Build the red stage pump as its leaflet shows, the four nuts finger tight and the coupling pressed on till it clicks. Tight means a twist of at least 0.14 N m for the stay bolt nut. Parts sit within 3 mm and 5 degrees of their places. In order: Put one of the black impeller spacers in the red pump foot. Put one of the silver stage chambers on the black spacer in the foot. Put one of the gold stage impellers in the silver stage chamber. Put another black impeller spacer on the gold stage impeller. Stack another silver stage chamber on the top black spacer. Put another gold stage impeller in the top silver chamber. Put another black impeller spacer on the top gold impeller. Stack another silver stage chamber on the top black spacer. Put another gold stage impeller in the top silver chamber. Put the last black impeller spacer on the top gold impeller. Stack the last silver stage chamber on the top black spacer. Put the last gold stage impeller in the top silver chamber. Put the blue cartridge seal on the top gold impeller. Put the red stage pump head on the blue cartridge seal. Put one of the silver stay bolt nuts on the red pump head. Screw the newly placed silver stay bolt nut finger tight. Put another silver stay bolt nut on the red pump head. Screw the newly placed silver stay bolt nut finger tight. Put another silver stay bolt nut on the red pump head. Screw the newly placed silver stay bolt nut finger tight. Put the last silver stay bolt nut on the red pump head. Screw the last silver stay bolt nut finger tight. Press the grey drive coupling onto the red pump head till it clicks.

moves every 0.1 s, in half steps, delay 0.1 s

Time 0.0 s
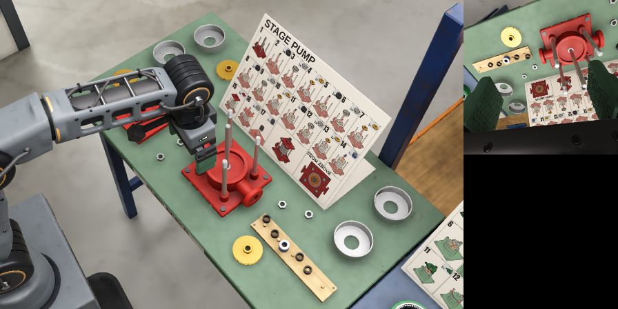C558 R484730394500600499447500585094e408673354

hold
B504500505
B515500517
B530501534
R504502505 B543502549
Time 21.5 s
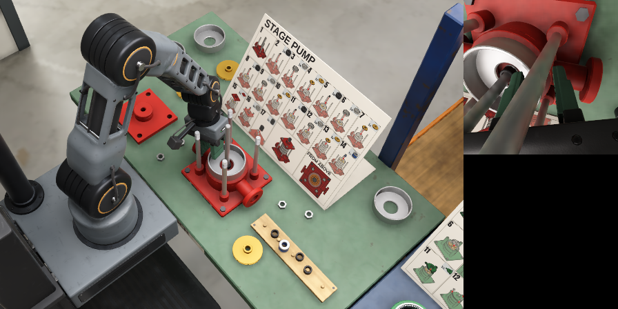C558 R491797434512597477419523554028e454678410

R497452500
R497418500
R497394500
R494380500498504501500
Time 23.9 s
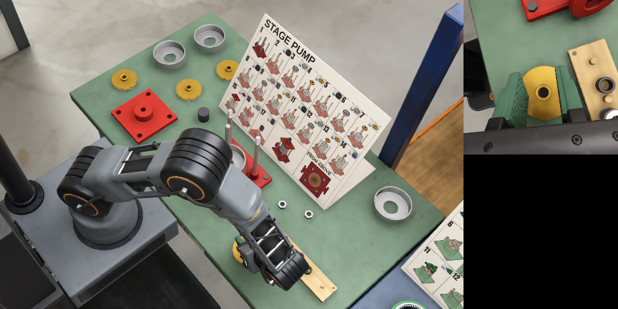C558 R512805379464570561586500551033e487698365

R500500500
R500502500
R497512503
R493522504
R494528502
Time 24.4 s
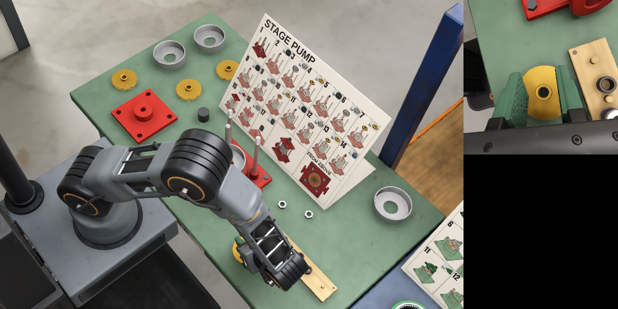C558 R512806379464570561586500551033e488698365

R497526500
R500516500
hold
hold
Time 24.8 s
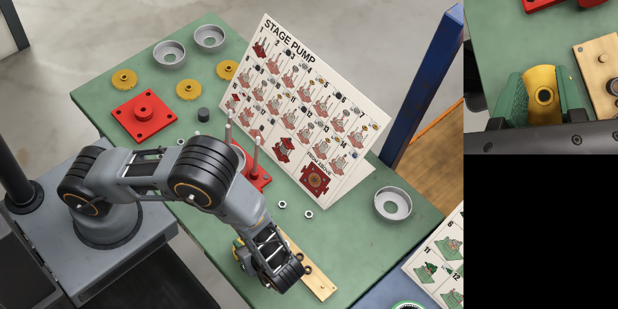C558 R511811380464570561586500551033e490701364

R500500500500500500484
hold
hold
hold
hold
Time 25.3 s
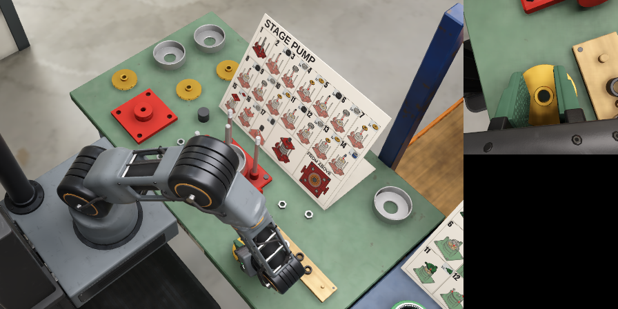C558 R511811380464570561586500551025e490701364

hold
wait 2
R500476503
R498450507500498500500
R494422524500496500500
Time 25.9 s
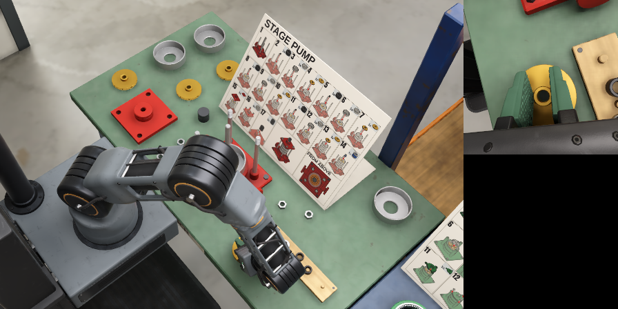C558 R511809380464570561586500551021e489700365

R490402540500494500500
R487390549500494500500
R487388549501494502500
R487388549503494500500
